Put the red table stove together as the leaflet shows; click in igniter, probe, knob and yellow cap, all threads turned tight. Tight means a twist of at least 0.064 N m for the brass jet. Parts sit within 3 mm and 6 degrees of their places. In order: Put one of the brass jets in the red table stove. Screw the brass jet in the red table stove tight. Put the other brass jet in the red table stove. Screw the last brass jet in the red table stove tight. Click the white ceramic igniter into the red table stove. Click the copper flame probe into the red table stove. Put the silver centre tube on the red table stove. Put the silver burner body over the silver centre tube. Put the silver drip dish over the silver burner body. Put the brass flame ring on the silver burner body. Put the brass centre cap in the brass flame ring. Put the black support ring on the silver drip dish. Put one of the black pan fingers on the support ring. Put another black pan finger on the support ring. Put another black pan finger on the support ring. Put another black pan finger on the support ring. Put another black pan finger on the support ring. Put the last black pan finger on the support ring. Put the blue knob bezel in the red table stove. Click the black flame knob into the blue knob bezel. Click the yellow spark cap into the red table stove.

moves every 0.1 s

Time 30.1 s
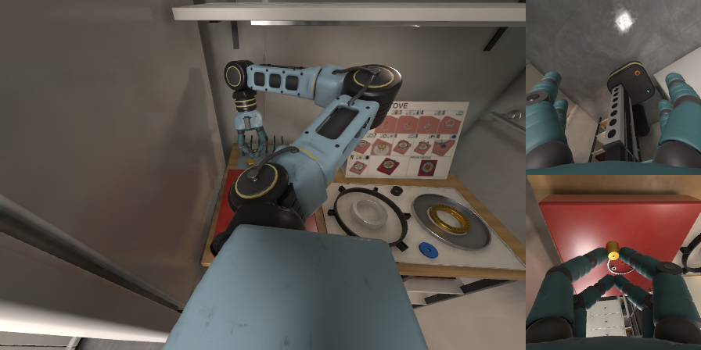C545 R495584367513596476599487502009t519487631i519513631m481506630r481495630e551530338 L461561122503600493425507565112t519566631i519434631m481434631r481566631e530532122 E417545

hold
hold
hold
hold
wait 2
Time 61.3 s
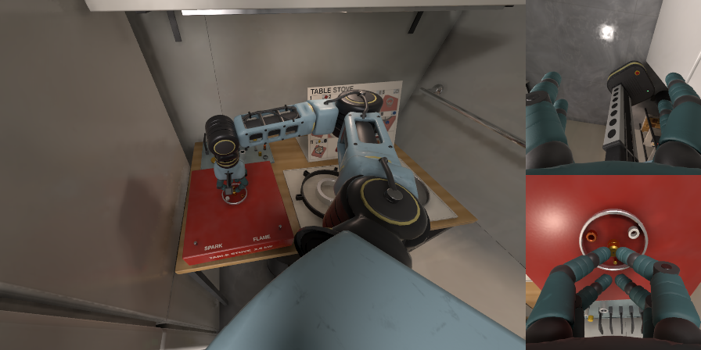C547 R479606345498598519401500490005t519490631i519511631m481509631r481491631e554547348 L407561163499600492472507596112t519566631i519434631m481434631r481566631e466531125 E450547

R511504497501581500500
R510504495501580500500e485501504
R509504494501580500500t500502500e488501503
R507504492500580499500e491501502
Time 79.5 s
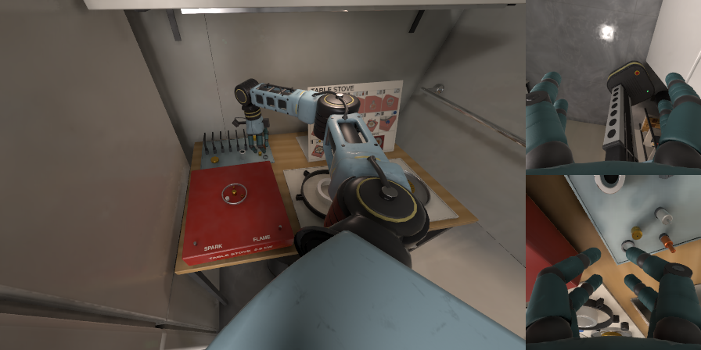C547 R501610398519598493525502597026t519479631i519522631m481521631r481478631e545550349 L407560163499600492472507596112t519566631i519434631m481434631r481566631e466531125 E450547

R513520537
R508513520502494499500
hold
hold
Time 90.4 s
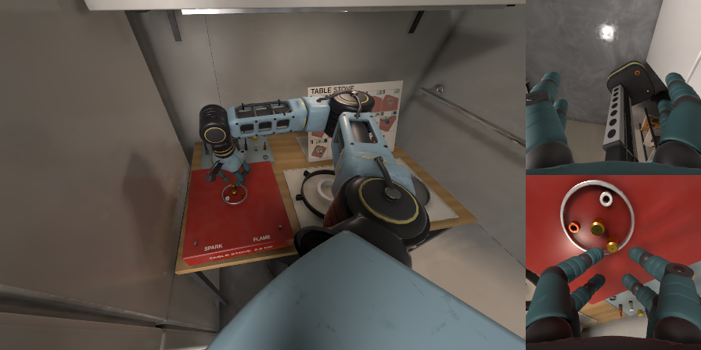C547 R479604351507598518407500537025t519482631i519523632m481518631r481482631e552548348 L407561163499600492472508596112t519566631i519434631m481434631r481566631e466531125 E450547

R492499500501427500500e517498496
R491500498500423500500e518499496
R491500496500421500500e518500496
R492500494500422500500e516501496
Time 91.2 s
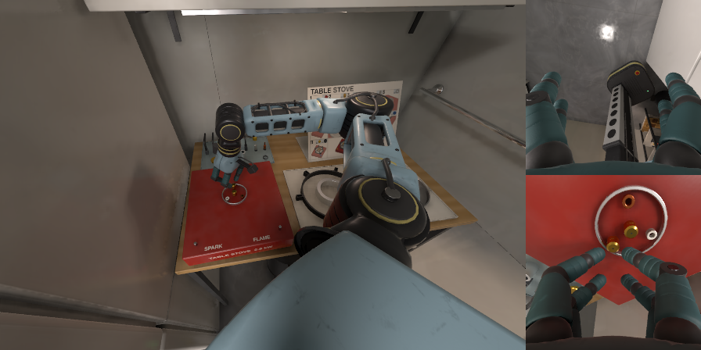C547 R474604349483598510449500414017t519483631i519517631m481517631r481483631e560548346 L407561163499600492472508596112t519566631i519434631m481434631r481566631e466531125 E450547

Rt500505500i500495500m500496500r500505500
R500500499500497500500i500495500m500496500r500504500
Rt500504500m500496500
Rt500506498i500490496m500491497r500510496
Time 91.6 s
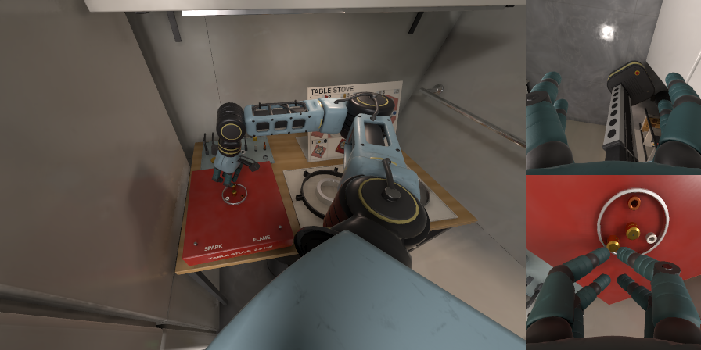C547 R474604349481598508461500408005t519489631i519511631m481512631r481489631e560548345 L407561163499600492472508596112t519566631i519434631m481434631r481566631e466531125 E450547

Rt500501500i500499500m500498500r500501500
Rt500506497i500489495m500490496r500511495
R501502500t500498501i500503501m500502501r500497501
R501505500i500503501r500497501
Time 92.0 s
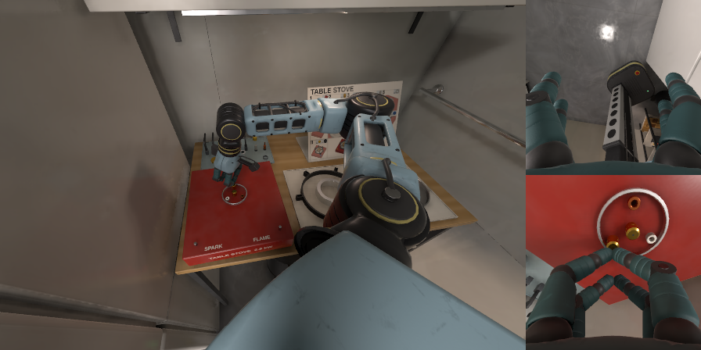C547 R474604349481598508461500408000t519492630i519506629m481507630r481494629e560548345 L407561163499600492472508596112t519566631i519434631m481434631r481566631e466531125 E450547

R501508499
R501508500500502500500
R502506501500514500500m500501501
R503505503500530500500i500502501
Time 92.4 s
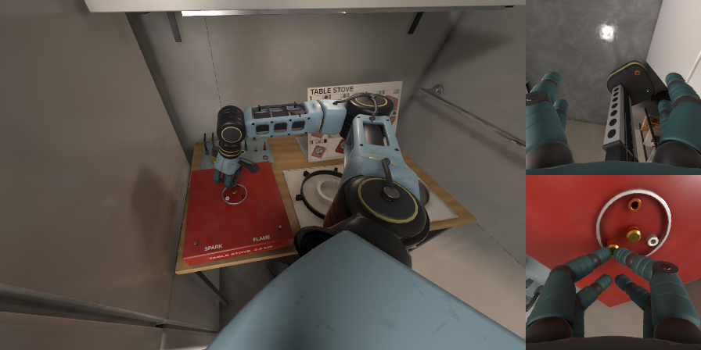C547 R474606349482598509458500409002t518490631i519508630m481510631r481490631e560548346 L407561163499600492472507596112t519566631i519434631m481434631r481566631e466531125 E450547

R505505505500549500500
R507504506500564500500i500503502
R509504505500574500500e486499505 Le500501500
R510504504500579500500i500504503e483498505
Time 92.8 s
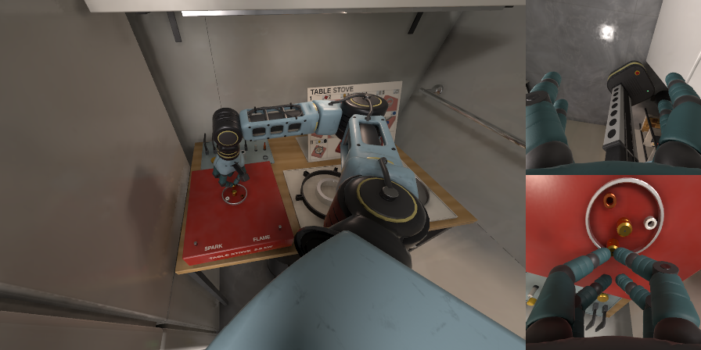C547 R475606351488598516421500439002t518490631i519508630m481510631r481490631e557549347 L407561163499600492472507596112t519566631i519434631m481434631r481566631e466531125 E450547

R511504502500580500500
R511504500501581500500t501501501i500504503
R511504498501581500500i500505503
R511504496501581500500t501502500
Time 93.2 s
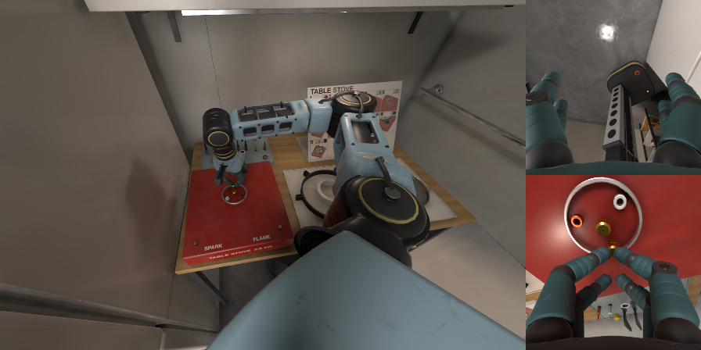C547 R479605351505598518404500529003t518489632i519508631m481510631r481490631e552548348 L407561163499600492472507596112t519566631i519434631m481434631r481566631e466531125 E450547

R509504494500581500500e485501503
R508505492500581499500i500505502e488500503
R506505491500581499500
R504505490500582499500
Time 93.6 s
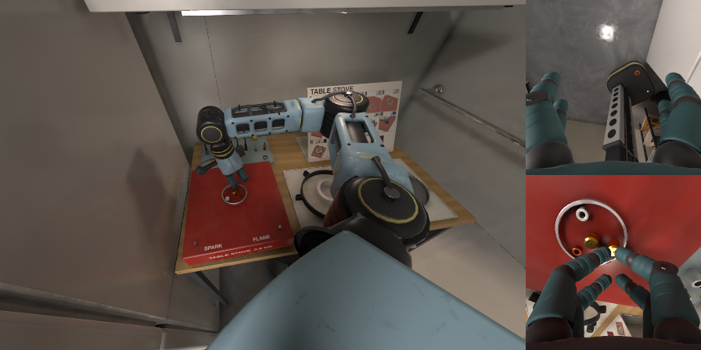C547 R481606349516598509450500587003t519490632i519509631m481510631r481490631e548548349 L407561163499600492472507596112t519566631i519434631m481434631r481566631e466531125 E450547

R502504490500582499500
R500504490499581498500t500501499
R497504491499581498500e503501500
R496504492499580499500
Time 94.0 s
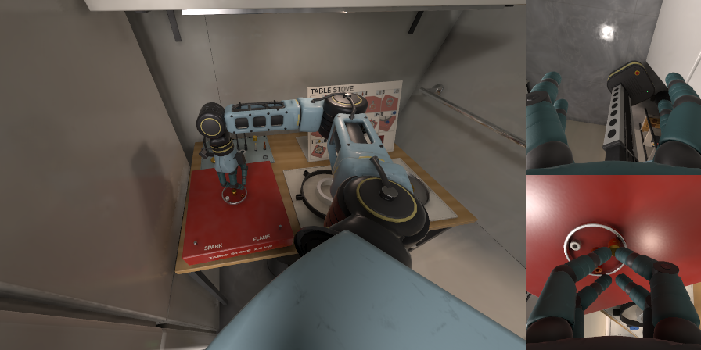C547 R482605345517598492543500590003t519490631i519510631m481510631r481490631e549549349 L407561163499600492472507596112t519566631i519434631m481434631r481566631e466531125 E450547

R495504493499572499500
R496504495499560499500i500505503
R497504497499541499500
hold
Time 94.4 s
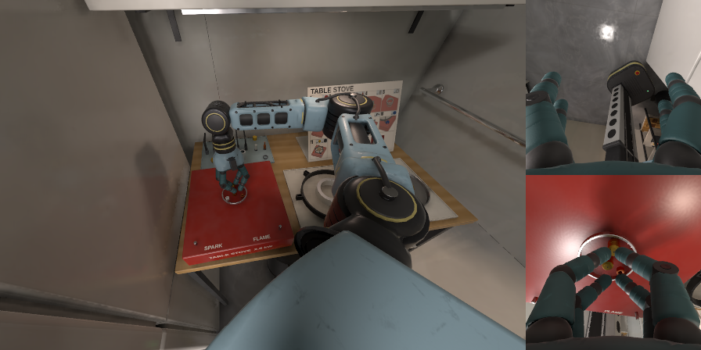C547 R480605344508598483590500544003t519490631i519509631m481510631r481490631e551549348 L407560163499600492472507596112t519566631i519434631m481434631r481566631e466531125 E450547

hold
hold
hold
Ri500501500
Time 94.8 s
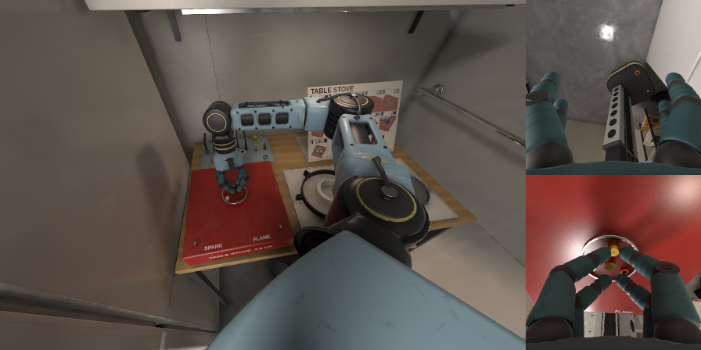C547 R479606343507598482593500536008t519490631i519515634m481510631r481490631e552549348 L407560163499600492472507596112t519566631i519434631m481434631r481566631e466531125 E450547

Rt500494500i500505499m500506500r500494500
Rt500490500i500508498m500508499r500491500
Rt500489501m500508500
Rt500492501i500502499
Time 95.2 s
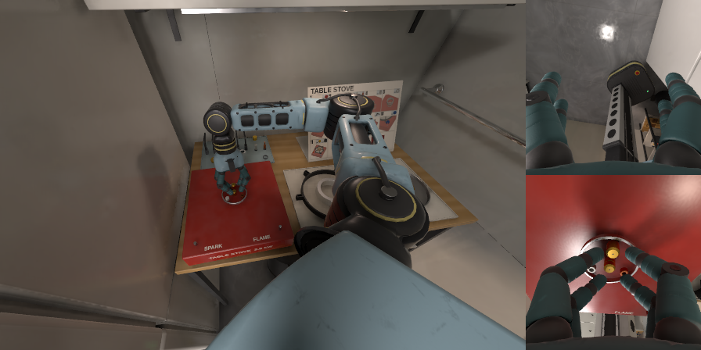C547 R480606343507598482594500535024t519481631i519522632m481517631r481483631e552549348 L407560163499600492472508596112t519566631i519434631m481434631r481566631e466531125 E450547

R501499499t500498500i500498499
R501494499t500501500
R501489499500498500500
R502489500500486500500t500502500
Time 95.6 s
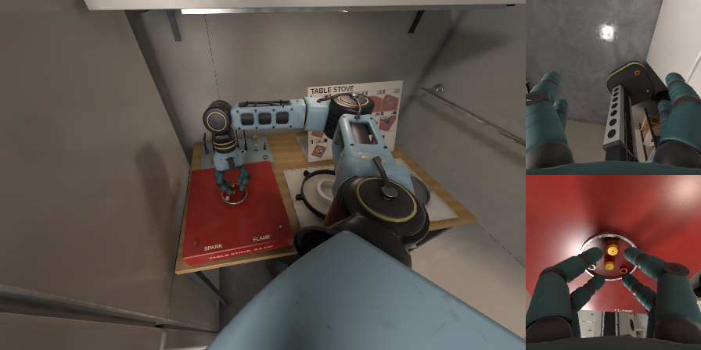C547 R480605343507598482593500536022t519481631i519519631m481518631r481481631e552549348 L407560163499600492472508596112t519566631i519434631m481434631r481566631e466531125 E450547

R504493502500471500500
R506497504500452500500
R507499505500437500500e490497503
R506499507500427500500e491496502
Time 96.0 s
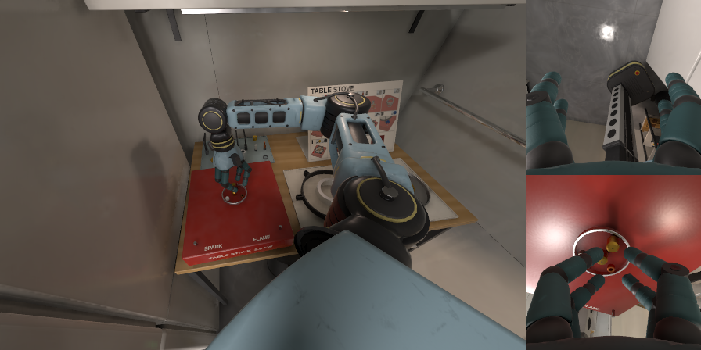C547 R481603344515598488564500577021t519482631i519519631m481518631r481481631e550549348 L407560163499600492472508596112t519566631i519434631m481434631r481566631e466531125 E450547

R505499508500423500500e492496502
R503499509500421500500e495497501
R502500510500421500500
R499500510500421499500
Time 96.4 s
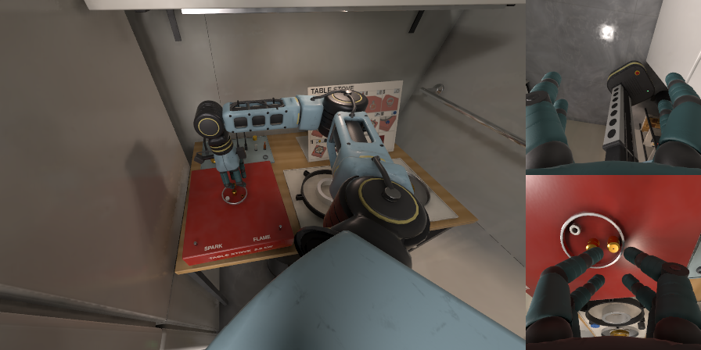C547 R482603348519598503486500599021t519482631i519519631m481519631r481481631e548548349 L407560163499600492472508596112t519566631i519434631m481434631r481566631e466531125 E450547

R498500509500421499500
R495500508500421499500
R494499507500421500500t500505500i500494500m500495500r500504500e512499499
R492499505500420500500e515498496
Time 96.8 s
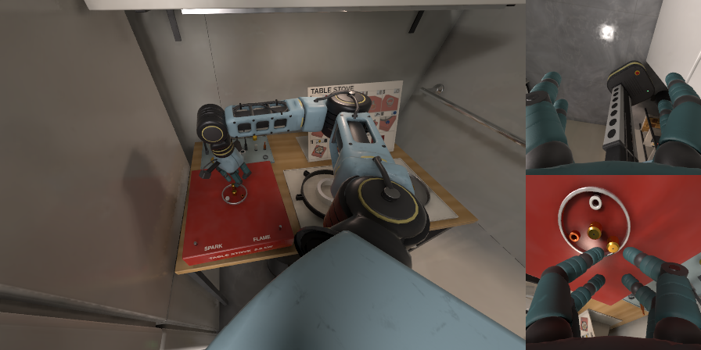C547 R480604351511598516417500555017t519484631i519517631m481517631r481483631e550548348 L407560163499600492472508596112t519566631i519434631m481434631r481566631e466531125 E450547

R491499503500420500500t500505500m500494500r500504500e517497496
R491500501501420500500t500505500i500494500m500494500r500504500e518498495
R491500499501421500500r500504500
R491499497501421500500r500504500
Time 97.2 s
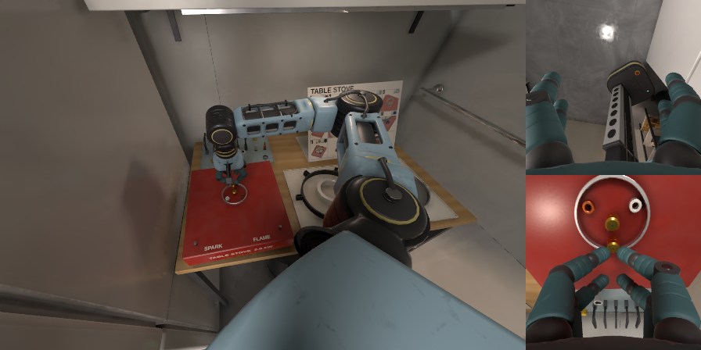C547 R477604351495598519403500474005t519489631i519511631m481511631r481487631e555547347 L407561163499600492472508596112t519566631i519434631m481434631r481566631e466531125 E450547

R492499495500421500500t500502499i500496498m500496498r500503499
R493499493500420500500t500508497i500488495m500488495r500511496
R495500491500420501500t500501500i500499500m500499500r500502500
R497500491500420501500t500499501i500502501m500502501r500500501
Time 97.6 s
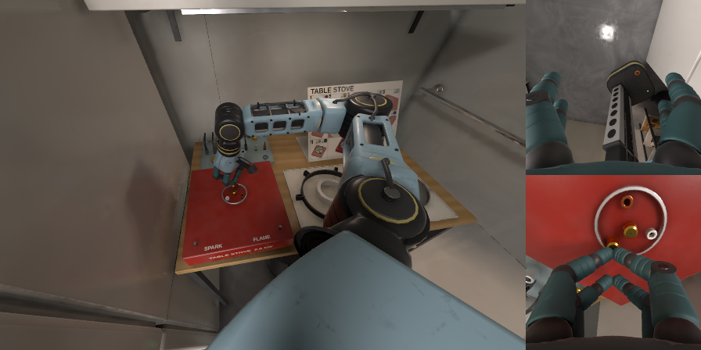C547 R474604349483598509456500410000t519492630i519507630m481506630r481492630e560548346 L407560163499600492472508596112t519566631i519434631m481434631r481566631e466531125 E450547

R498500490500420501500
R500499490500420501500e500499501
R502499490500421501500e496498503
R504499490500421501500e492498504
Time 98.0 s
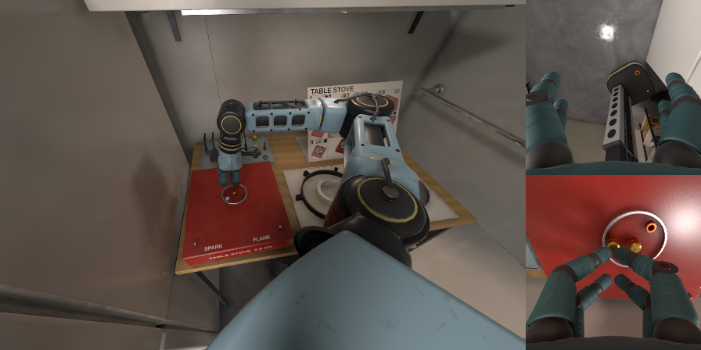C547 R474604346482598492538500407002t519491631i519509631m481509631r481490631e561548345 L407561163499600492472508596112t519566631i519434631m481434631r481566631e466531125 E450547

R506500491500422501500e489499504
R507500493500430500500e488500505
R507500495500441500500e489500504
R505502497500460500500
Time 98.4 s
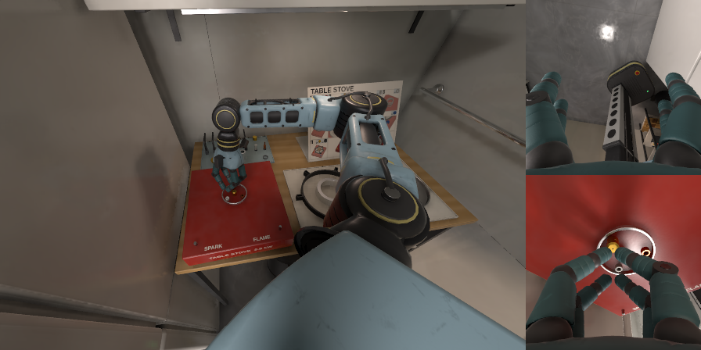C547 R476604343492598482590500456002t519491631i519509631m481509631r481490631e557548346 L407560163499600492472508596112t519566631i519434631m481434631r481566631e466531125 E450547

R503504498
R502507499
R501507499500499501500
R499506500500513501500
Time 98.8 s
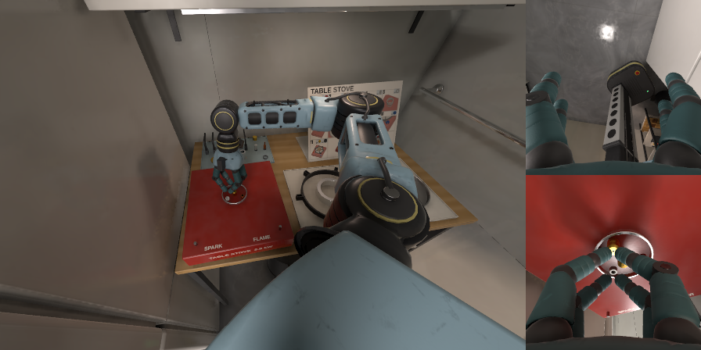C547 R477605343493598481594500467002t519491631i519509631m481509631r481490631e556548347 L407560163499600492472507596112t519566631i519434631m481434631r481566631e466531125 E450547

R497504501500529500500t500499500
R496504503500549500500
R495503505500564500500
R495503508500573500500t500499501i500501501
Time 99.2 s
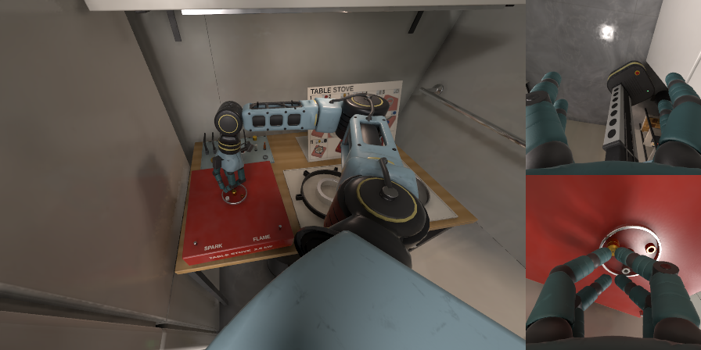C547 R475605344486598487567500426002t519490631i519509630m481509631r481490631e558549346 L407561163499600492472507596112t519566631i519434631m481434631r481566631e466531125 E450547

R496503509499578500500
R498503510499580501500e506498499
R500503511499580501500e503497499
R502503510500580501500
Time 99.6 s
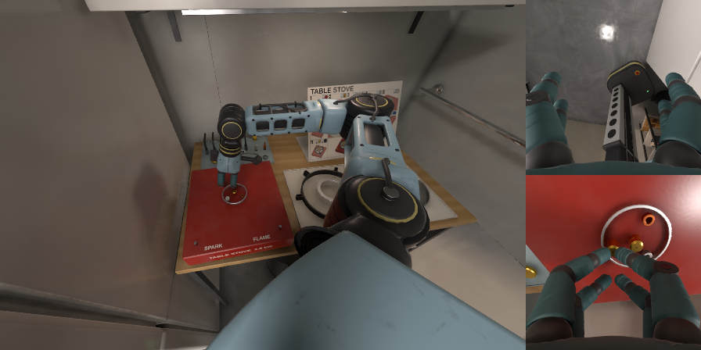C547 R474605348481598502491500400003t518490631i519509631m481509631r481490631e561548346 L407561163499600492472507596112t519566631i519434631m481434631r481566631e466531125 E450547

R504503510500580501500i500501501
R506503509500581501500
R507503508500581501500t500501500i500501501
R509503506500581501500
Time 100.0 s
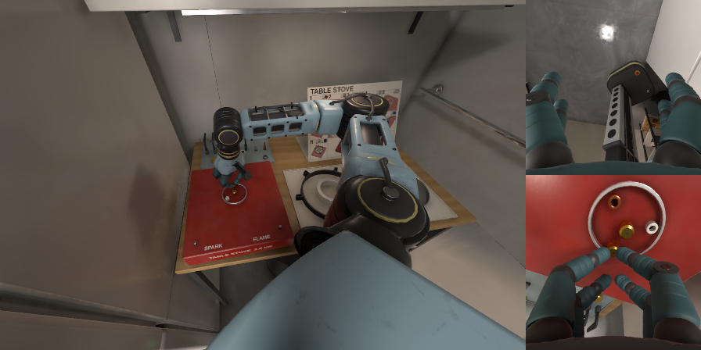C547 R476606351489598515419500441005t518489632i519511631m481509631r481490631e558548346 L407561163499600492472507596112t519566631i519434631m481434631r481566631e466531125 E450547

R510503505501581501500e483500506
R511503503501581500500t501502499e481498506
R511503500501581500500
R511503498501581500500
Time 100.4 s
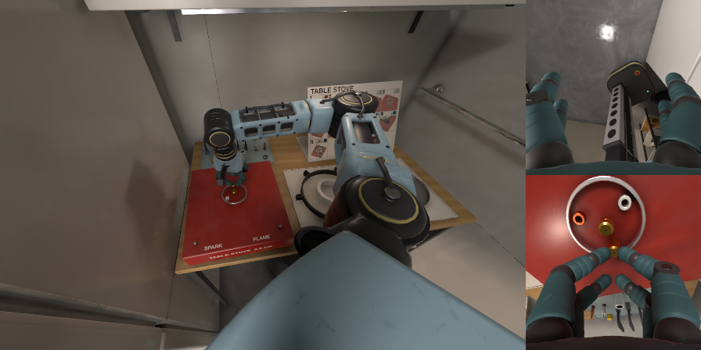C547 R479606351502598519401500511007t519490631i519513632m481509631r481490631e553548348 L407560163499600492472507596112t519566631i519434631m481434631r481566631e466531125 E450547

R510503496501580500500i500497499
R509503494501580500500i500496499
R507503492500580499500t500502500e488500503
R506502491500581499500i500495498
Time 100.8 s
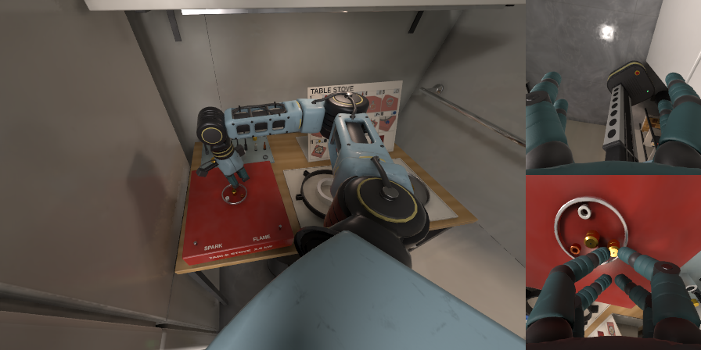C547 R482606349517598509451500587007t519489631i519513632m481509631r481490631e549549349 L407560163499600492472507596112t519566631i519434631m481434631r481566631e466531125 E450547

R504502490500581499500
R502503490500581499500i500494498
R500503490500581499500t500503499
R497503490500581499500i500494498
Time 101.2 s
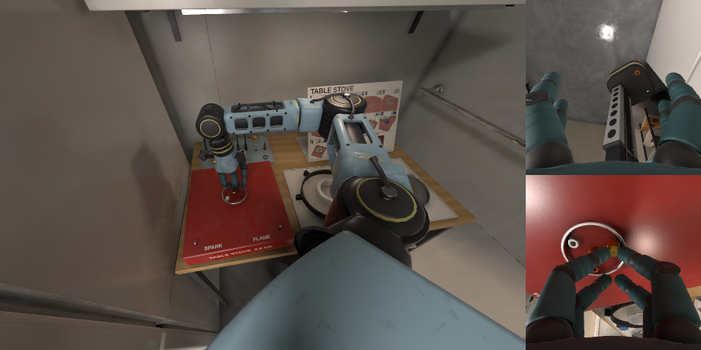C547 R482606346518598493534500594006t518490631i519512632m481509631r481490631e548549349 L407560163499600492472507596112t519566631i519434631m481434631r481566631e466531125 E450547

R496503491500579499500i500493498e508499499
R495503493499571499500t501503499e510499498
R495503495499560500500
R497503497499541500500i500492498
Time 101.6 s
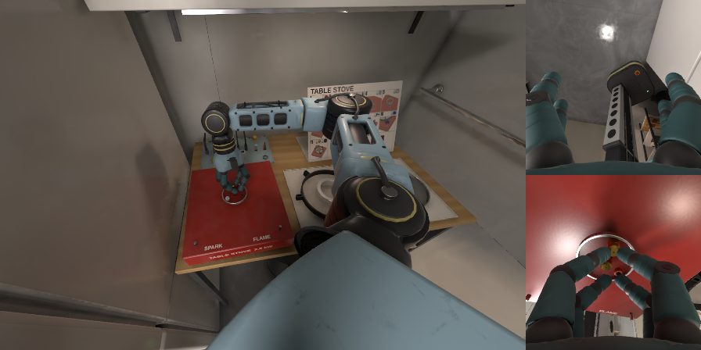C547 R480606344509598483588500548006t519490631i519512632m481509631r481490631e551549349 L407561163499600492472507596112t519566631i519434631m481434631r481566631e466531125 E450547

hold
Ri500492498
hold
Rt500504499i500492497
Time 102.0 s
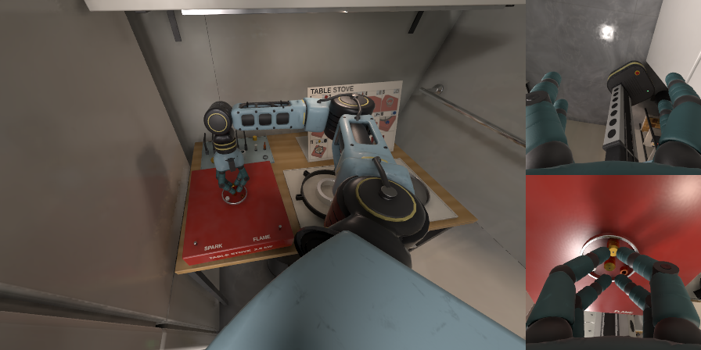C547 R480606343507598482593500536005t519489631i519511632m481509631r481490631e552549348 L407561163499600492472507596112t519566631i519434631m481434631r481566631e466531125 E450547

hold
R501502500t500500498i500496497m500505500r500496500
R501498499t500499498
R501493500500498499500t500499499i500497498
R502492500500486500500i500498498
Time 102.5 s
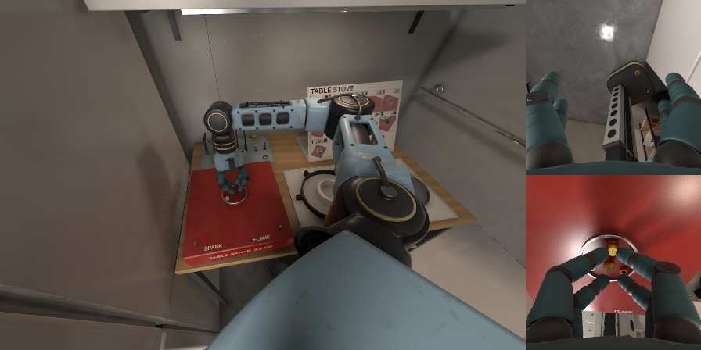C547 R480605343507598482593500536006t519488630i519510630m481513631r481487631e552549348 L407560163499600492472508596112t519566631i519434631m481434631r481566631e466531125 E450547

R503493501500471500500t500499500
R506497503500452500500t500498501i500504501
R507499505500437500500i500505502
R507500508500428500500
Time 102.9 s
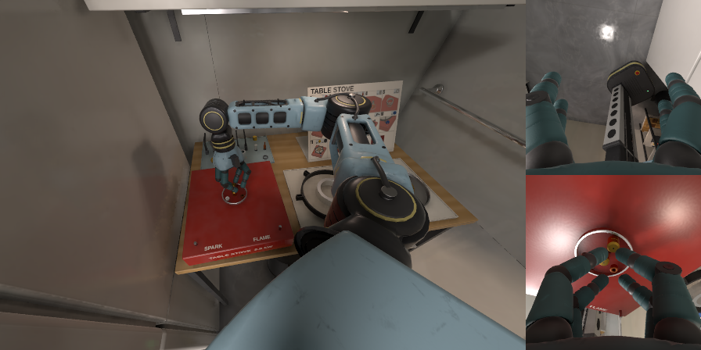C547 R481604344513598486571500570008t519486631i519511630m481514631r481486631e550549348 L407561163499600492472508596112t519566631i519434631m481434631r481566631e466531125 E450547

R505500509500423500500i500503501e492497502
R503499509500422499500e494496501
R501499510501421499500e498495501
R499499509501421500500
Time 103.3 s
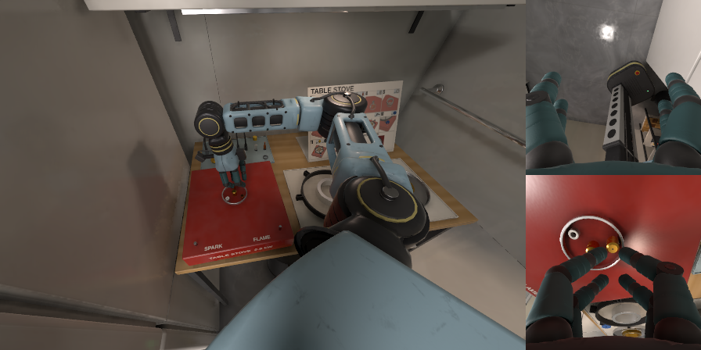C547 R482604347519598501497500600011t519486631i519514631m481514631r481486631e548548349 L407561163499600492472508596112t519566631i519434631m481434631r481566631e466531125 E450547

R498500509500420500500
R496499508500420500500
R494499507500421499500t500504500i500496500m500496500r500504500
R492499505501421500500t500506498i500491497m500491497r500509497
